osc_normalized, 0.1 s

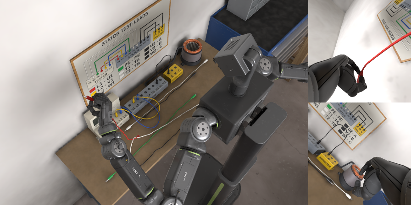R 330 -343 1021, 51 -5 -86, 86 7 51, 8, tips 14 25 90, 15 54 92, 5 36 62, -8 34 55, -18 33 50. L 385 442 1476, 98 17 12, -8 86 -50, 2, tips 16 -28 91, 15 -48 92, 5 -38 52, -8 -36 47, -18 -35 42. Base. Camera -180 704 2383, 37 -38 -85, -72 -70 1

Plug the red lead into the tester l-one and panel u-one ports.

[0.000, 0.000, 0.000, 0.000, 0.000, 0.000, 0.80, 0.000, 0.000, 0.000, 0.000, 0.000, 0.000, 0.000, 0.000, 0.000, 0.000, 0.000, 0.000, 0.000, 0.000, 0.000, 0.001, -0.062, 0.066, -0.001, 0.004, -0.064, 1.00, 0.000, 0.000, 0.000, 0.000, 0.000, 0.000, 0.000, 0.000, 0.000, 0.000, 0.000, 0.000, 0.000, 0.000, 0.000, 0.000, 0.000, 0.000]
